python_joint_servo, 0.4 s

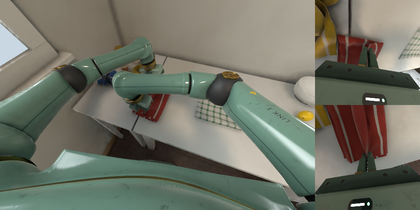R joints 83 -12 -95 82 108 -120 150, 401 106 63, 13 -17 -98, -24 -96 14, 4. L joints 76 21 -72 73 111 -97 63, 559 65 61, -9 -31 -95, -22 -92 32, 5. Torso joints 260. Base. Head 8 60. Camera 165 10 523, 50 7 -87, 14 -99 0
right.servo_j([1.456, -0.213, -1.653, 1.428, 1.880, -2.097, 2.611])
right.gripper.move(0.004)
left.servo_j([1.331, 0.364, -1.259, 1.275, 1.941, -1.699, 1.101])
left.gripper.move(0.005)
torso.move(0.260)
base.move(0.000, 0.000, 0.000)
head.move(0.140, 1.046)

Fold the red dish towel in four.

right.servo_j([1.401, -0.316, -1.672, 1.240, 1.820, -2.074, 2.526])
right.gripper.move(0.005)
left.servo_j([1.270, 0.401, -1.218, 1.231, 1.935, -1.647, 0.979])
left.gripper.move(0.001)
